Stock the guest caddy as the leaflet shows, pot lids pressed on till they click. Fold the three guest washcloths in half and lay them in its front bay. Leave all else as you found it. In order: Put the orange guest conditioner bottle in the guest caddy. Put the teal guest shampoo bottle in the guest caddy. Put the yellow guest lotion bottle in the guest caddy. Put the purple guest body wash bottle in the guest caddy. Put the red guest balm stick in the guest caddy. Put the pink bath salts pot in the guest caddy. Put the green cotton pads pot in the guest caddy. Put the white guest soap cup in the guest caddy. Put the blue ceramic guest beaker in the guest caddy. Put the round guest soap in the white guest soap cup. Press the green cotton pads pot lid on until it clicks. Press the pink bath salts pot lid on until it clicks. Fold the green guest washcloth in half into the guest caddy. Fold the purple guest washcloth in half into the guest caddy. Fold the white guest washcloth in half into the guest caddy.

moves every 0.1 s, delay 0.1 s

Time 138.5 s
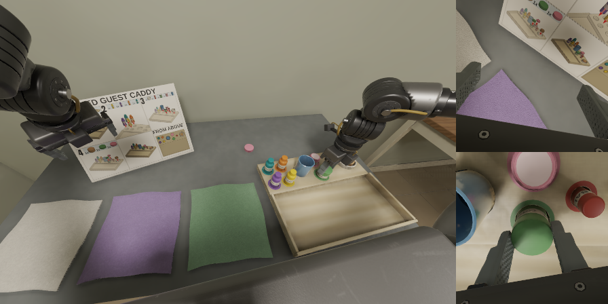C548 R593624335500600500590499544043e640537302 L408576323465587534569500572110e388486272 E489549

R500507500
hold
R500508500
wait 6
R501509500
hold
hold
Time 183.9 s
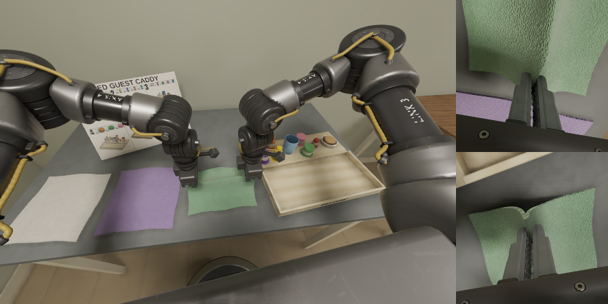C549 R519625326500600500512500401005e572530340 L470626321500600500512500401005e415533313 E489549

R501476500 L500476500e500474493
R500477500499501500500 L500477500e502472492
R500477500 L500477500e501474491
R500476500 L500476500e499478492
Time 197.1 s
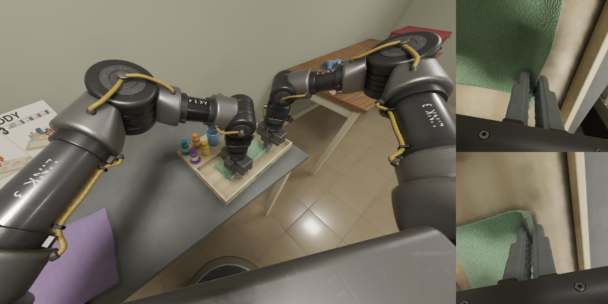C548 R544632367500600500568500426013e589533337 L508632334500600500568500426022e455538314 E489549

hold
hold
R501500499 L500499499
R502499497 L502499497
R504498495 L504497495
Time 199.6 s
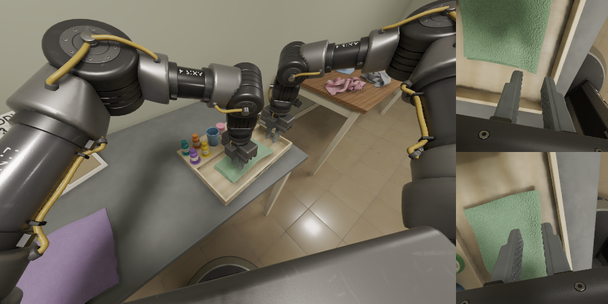C548 R544613364500600499566499425023e591521333 L507613332500600499566500425022e452525312 E489549

R480499488500508500505 L473499499500508500505
R474498485501511500500 L466498500501510500500
R470499482500513500503e481497504 L461498500501511500503e464491500
R468499480500513500500 L459498499500512500500e463490498
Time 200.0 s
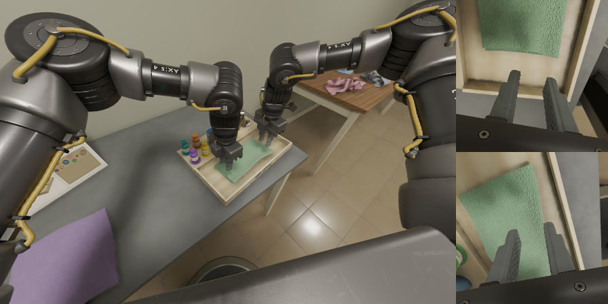C549 R534613358500600500554500416031e586521334 L495613332500600500556500417030e440523312 E489549

R468499480500513500503 L458499499500513500500
R468499480500513500500 L459499500500513500500
R468501481500513500503 L460500501500512500505
R467502481500513501500 L460501501500512501500
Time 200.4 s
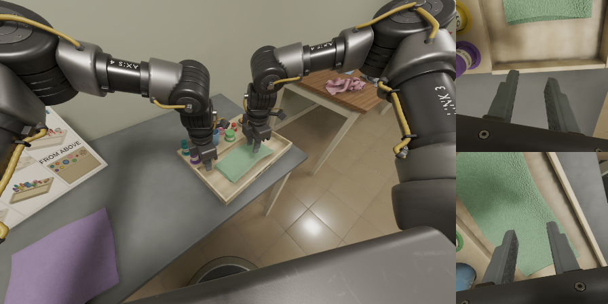C548 R523612351501600500540500408036e579520336 L480612332500600501541500409035e428520311 E489549

R466503482500513501503 L459502501500512501503
R466504482500513500500 L460503502500513500500e468497492
R466505482500513500500 L459505502499513500503e469497491
R465506483500512500500 L460506503500513500500
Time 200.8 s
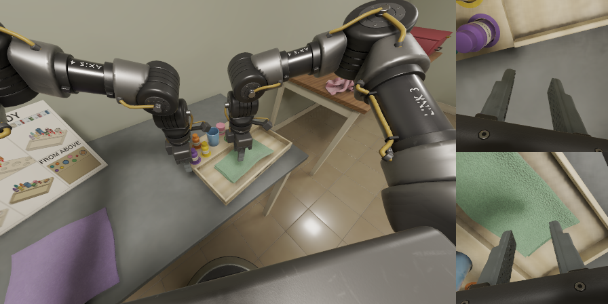C548 R507614343501600500520500402040e564523338 L461614333500600500522500402041e411519308 E489549

R465507483500512501505 L460507503500513500500
R465509483500512501500e465507499 L461508505500513500500
R465509483500512500503 L460509505500513501505
R464510483500512500500 L460509505500513501500
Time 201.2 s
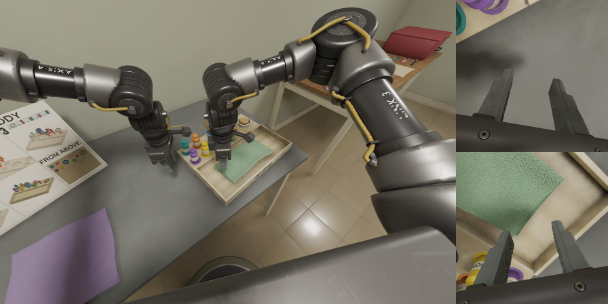C548 R492618336501600500502500400048e549526338 L445617335500600500503500400046e399521304 E489549

R464509484500512501500 L461509505500512500503
R468508486500511501500 L466508504500511500500
R474506487500509500503 L471507503500510500500
R481505491500507500500 L479505502500508501500e490500494
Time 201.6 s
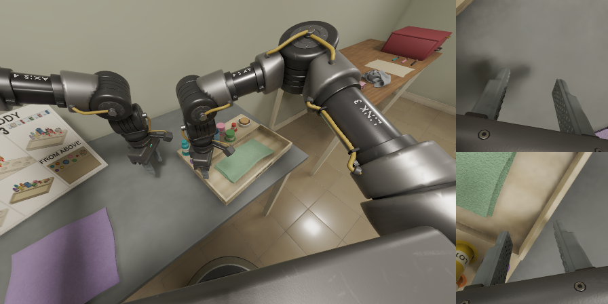C549 R479621330500600500486500401051e536530336 L430621337500600500487500401049e390523300 E489549

R488503494500505500500 L486503502500505500500e495498496
R494502497 Le498499498
L498500501
hold
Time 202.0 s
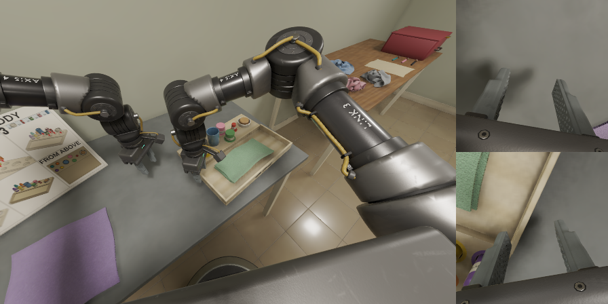C548 R476622328501600500482500402051e532531335 L426621337500600500482500402049e388522299 E489549

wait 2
B500500503
B500500510
B500500522
R499500499 L499500499 B500500535
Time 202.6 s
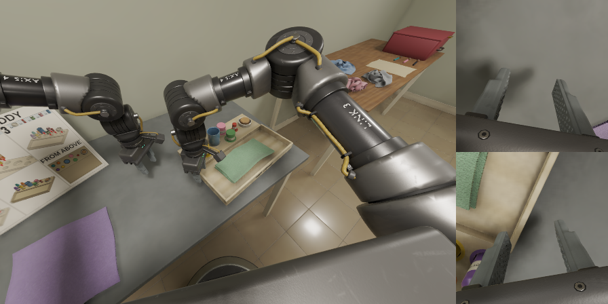C549 R476622328500600500482500402051e531531335 L426621337500600500483500402049e387522297 E489549

B500500547
R498499499 L498500498 B500500556
B500500565
B500500571
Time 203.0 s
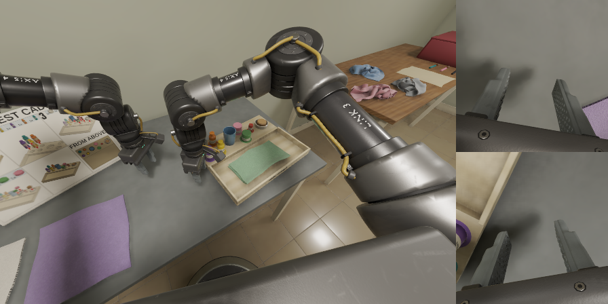C549 R476622328500600500482500402051e529531335 L426621337500600500483500402049e386522296 E489549

R499500499 B500500576
L499500500 B500500579
B500500582
B500500581
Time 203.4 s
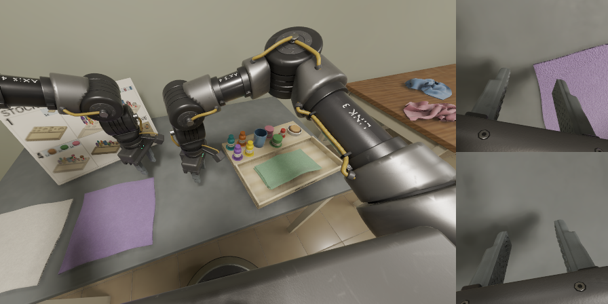C549 R475622328500600500482500402051e528531335 L426621337500600500483500402049e385522295 E489549

B500500578
B500500575
B500500568
R501500500 B500500560
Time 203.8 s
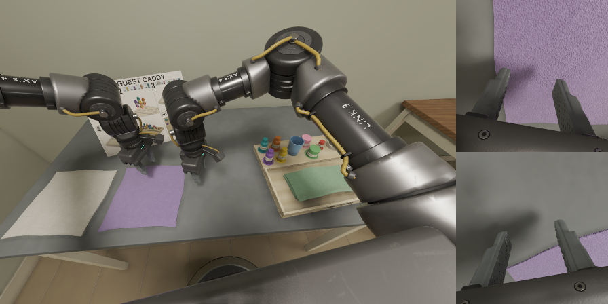C548 R475622328501600500482500402051e529531335 L426621337500600500483500402049e386522296 E489549

B500500550
B500500540
L502499500 B500500529
R502500500 B500500517
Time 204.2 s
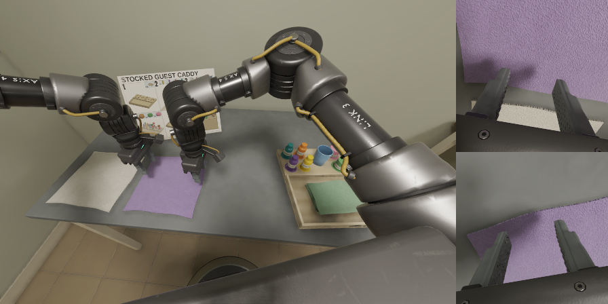C548 R476622328501600500482500402051e531531335 L426621337500600500483500402049e387522298 E489549

L502500501
L502500501
hold
hold
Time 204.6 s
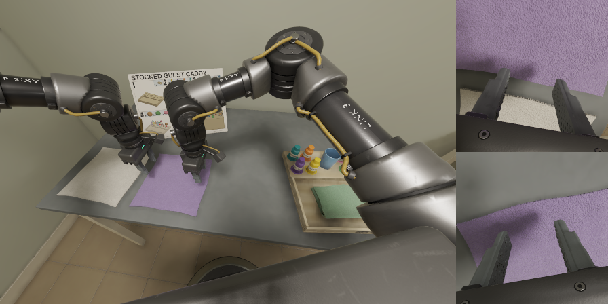C549 R476622328500600500482500402051e532531335 L427621337500600500483500402049e388522299 E489549

R500499500
hold
hold
hold
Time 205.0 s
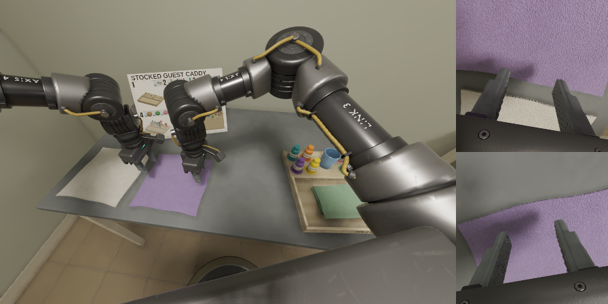C548 R476622328500600500482500402051e532531335 L427621337500600500483500402049e388522299 E489549

R500502500 L500501500
R499504500e497497498 L499503499
R498507499e495496497 L498506499
R497509499500499500500e495499498 L497509498500499500500
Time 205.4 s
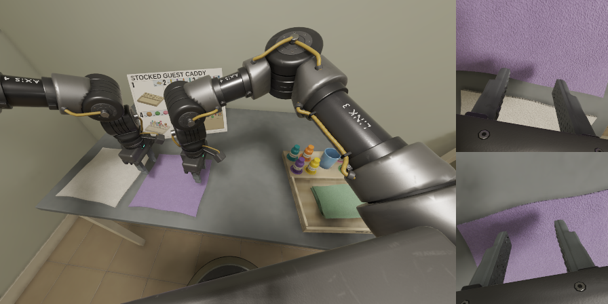C548 R476623328501600500482500402051e531530334 L426622337500600500483500402049e388523299 E489549

R497512499e494505499 L497511498
R496514500500499501500e495508500 L497512498
R496516499 L496513498500499500500
R497516499500499500500 L496513497
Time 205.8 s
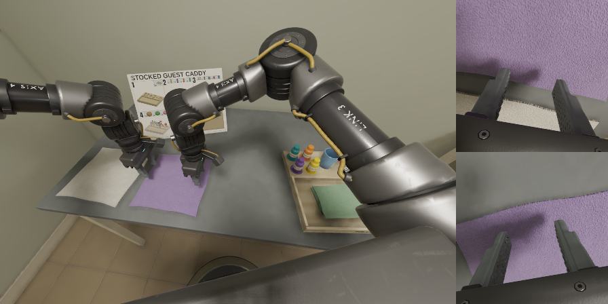C548 R474628328500600500483500401051e529533334 L425627336500600500483500401049e387526299 E489549

R497515499500499500500 L497514498
R499515500 L498513499
R500514500 L499512499
R500512500 L500510499
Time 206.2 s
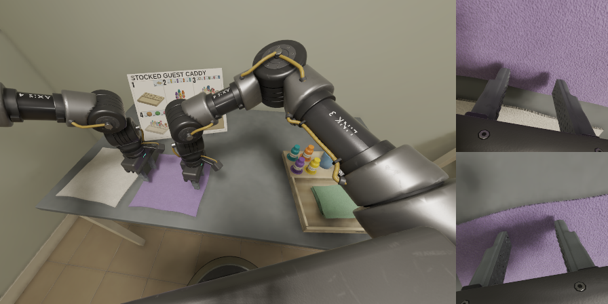C548 R473634328500600500484500401051e528538335 L424632336500600500484500401049e386530300 E489549

R500509500 L500507500
R500505500 L500505500
R500502500
hold
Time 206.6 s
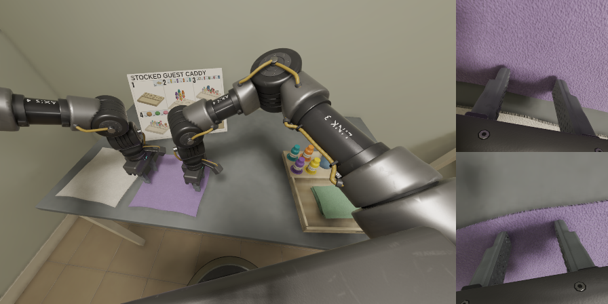C548 R473638328500600500484500401051e527540335 L424635336500600500484500401049e386532301 E489549

hold
hold
R500501500
R500502500
R500503500
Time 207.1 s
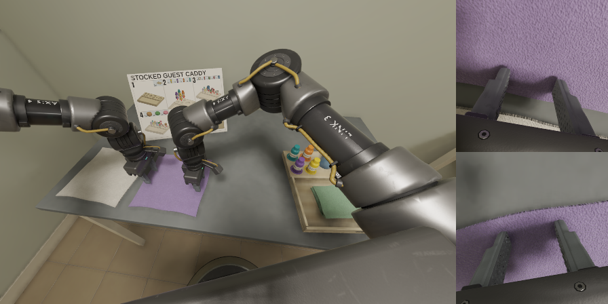C548 R473638328500600500484500401050e527540335 L424635336500600500484500401049e386532301 E489549

R500503500
hold
R500503500
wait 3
R500503500500500500492
hold
hold
R500504500500500500504
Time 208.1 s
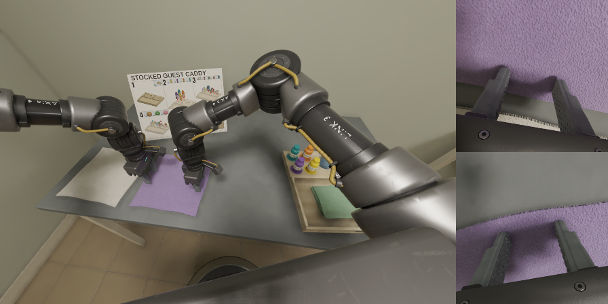C548 R473638328500600500484500401044e527540335 L424635336500600500484500401049e386532301 E489549

R500503500500500500497
hold
R500503500500500500497
hold
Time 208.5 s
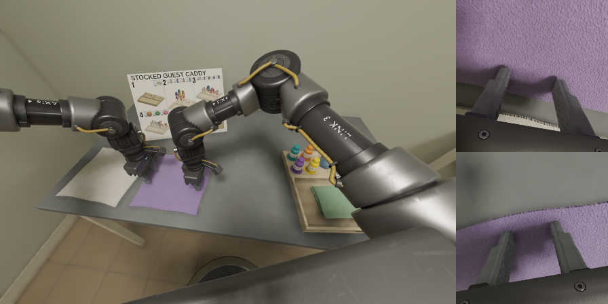C548 R473638328500600500485500401041e527540335 L424635336500600500484500401049e386532301 E489549

R501504500500500500492
hold
R501503500500500500496
hold
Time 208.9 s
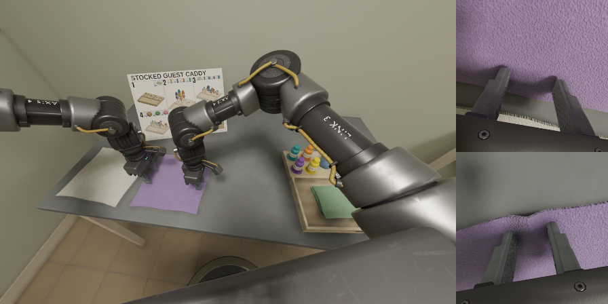C548 R473638328500600500485500401031e527541335 L424635336500600500484500401049e386532301 E489549

R501503500500500500493
hold
R501504500500500500496
hold
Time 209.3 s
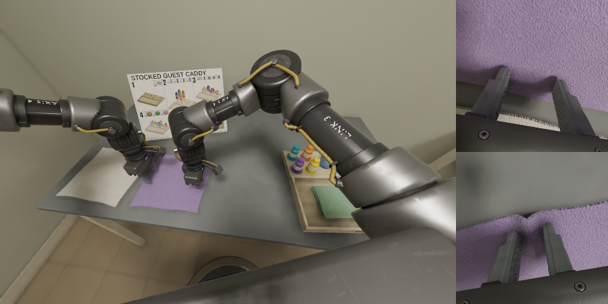C548 R473638328499600500485500401022e527541335 L424635336500600500484500401049e386532301 E489549

R501503500500500499493
hold
R501503501500500500496
hold
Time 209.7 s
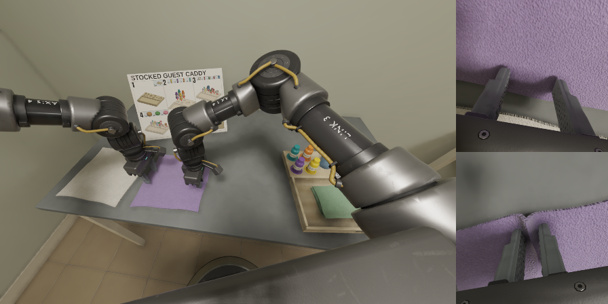C548 R473638328500600500485500401013e527540335 L424635336500600500484500401049e386532301 E489549

R501504500500500500495
hold
R500503500500500500497
hold
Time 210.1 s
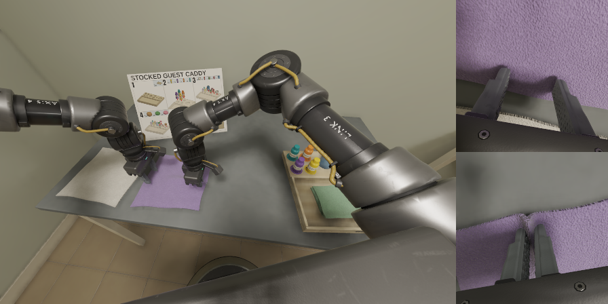C548 R473638328500600500485500401005e527541335 L424635336500600500484500401049e386532301 E489549

hold
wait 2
R501504500500500499490
hold
R501503500
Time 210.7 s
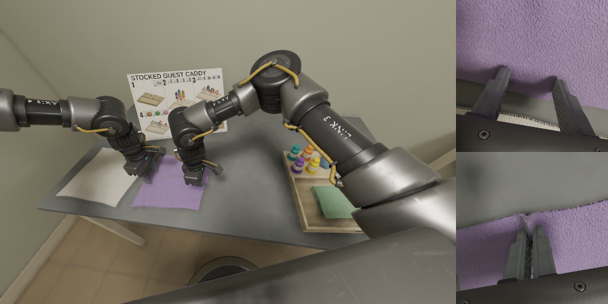C548 R473638328500600500485500401005e527541335 L424635336500600500484500401049e386532301 E489549

hold
hold
L500503500
L500505500
L501507500
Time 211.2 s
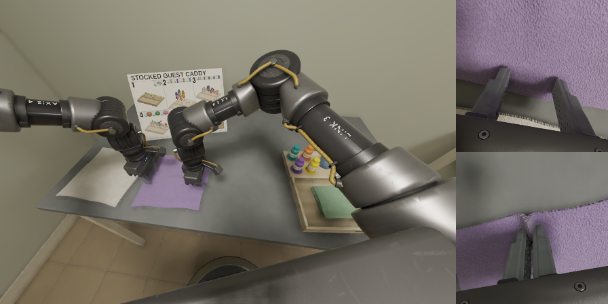C548 R473638328500600500485500401005e527541335 L424636336500600500484500401049e386533301 E489549

L501506501
L501504500
L500502500
hold
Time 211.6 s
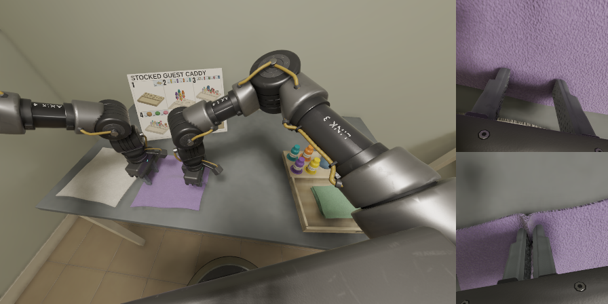C548 R473638328500600500485500401005e527540335 L424638336500600500484500401050e386534301 E489549

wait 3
L500502500
L500503500
L500504500
hold
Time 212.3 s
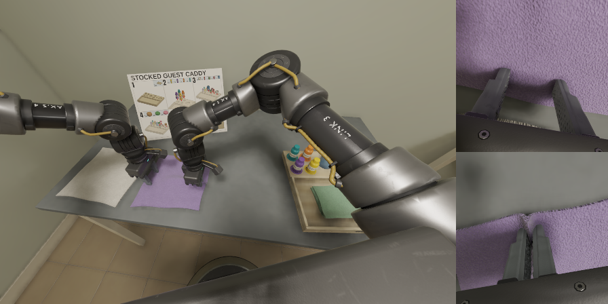C548 R473638328500600501485501401005e527541335 L424638336500600500484500401049e386534302 E489549

hold
R501503500499500500500
L500504500
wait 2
L500504500499500500493
hold
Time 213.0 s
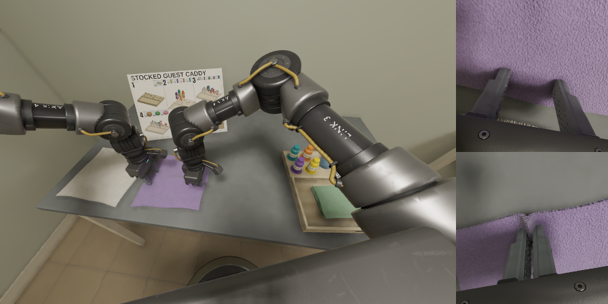C548 R473638328499600500485500401005e527541335 L424638336500600500484500401049e386534302 E489549

hold
L500504500500500500500
L500504499500500500496
hold
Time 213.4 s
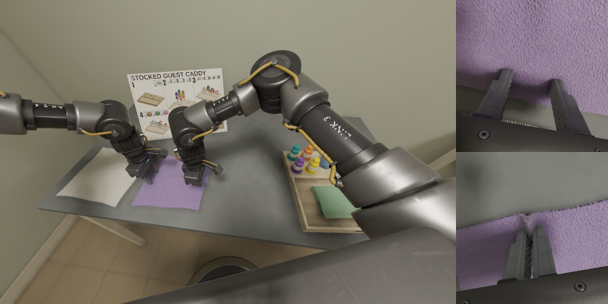C548 R473638328499600500485500401005e527541335 L424638336500600500484500401040e386534302 E489549

L500504500499500500493
hold
L500504500500500500496
L500504499500500500500
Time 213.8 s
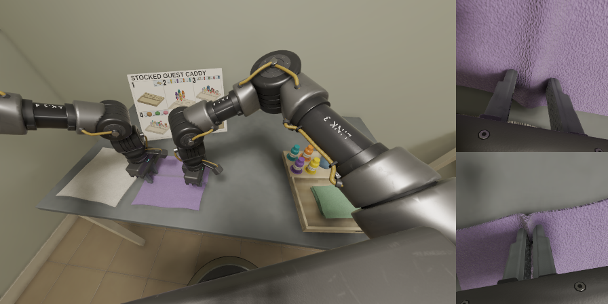C548 R473638328499600500485500401005e527541335 L424638336500600500485500401031e386535302 E489549

L500504499499500500493
L500504499499500500500
L500504500500500500496
hold
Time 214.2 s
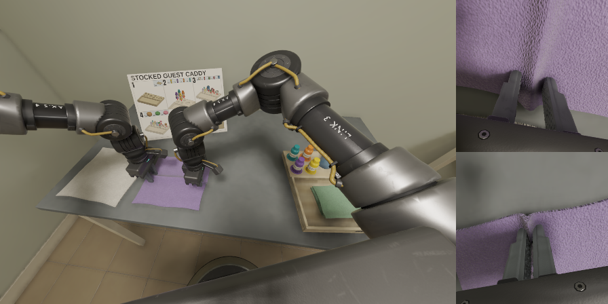C548 R473638328499600500485500401005e527541335 L424638336500600500485500401022e386535302 E489549

L499504499499500500493
hold
L499504500499500500496
hold
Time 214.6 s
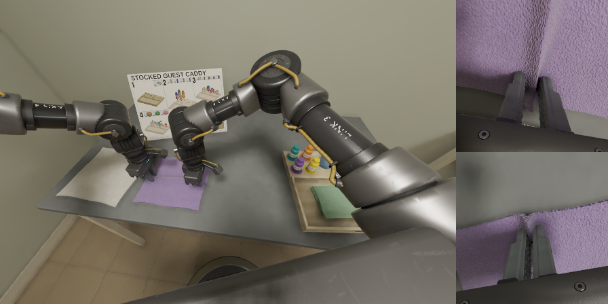C548 R473638328499600500485500401005e527541335 L424638336500600500485500401014e386535302 E489549

L500504500500500500495
hold
L499504499500500500497
hold
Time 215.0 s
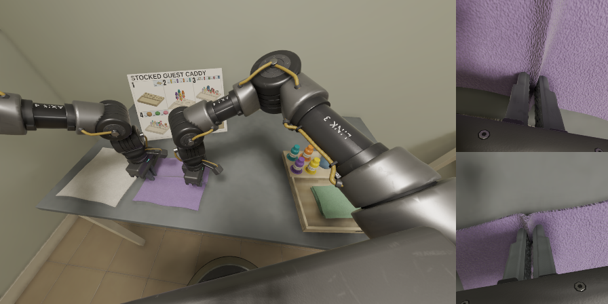C548 R473638328499600500485500401005e527541335 L424638336500600500485501401005e386535302 E489549

hold
hold
hold
L499505499499500500490
hold
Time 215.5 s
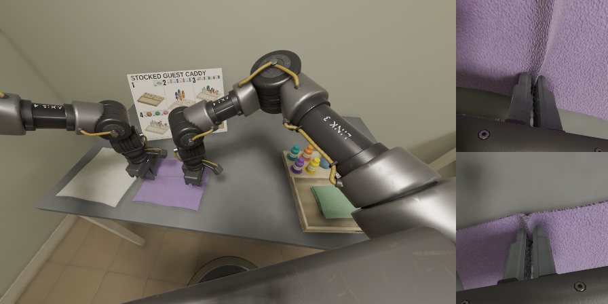C548 R473638328499600500485500401005e527541335 L424638336501600500485500401005e386535302 E489549

L499504499
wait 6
R501501500 L499502499
R501497500 L499499499
R500492500 L499493499
R500486500 L500487499
